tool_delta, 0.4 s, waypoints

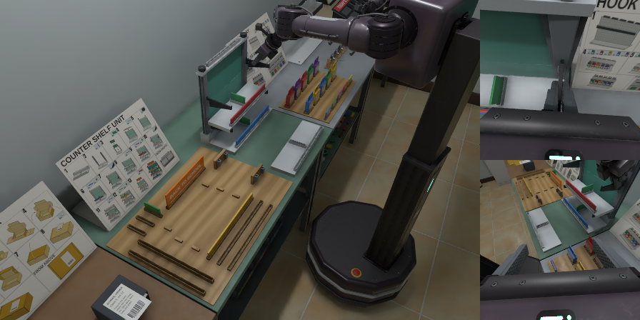R 436 824 1573, -66 54 -52, -62 0 79, 110. L 65 891 1566, -51 82 26, 50 4 86, 6. Base. Camera 1137, 0 69 72, 100 0 0

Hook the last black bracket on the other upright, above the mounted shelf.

R499500499 L499500501496500497494 B500500500
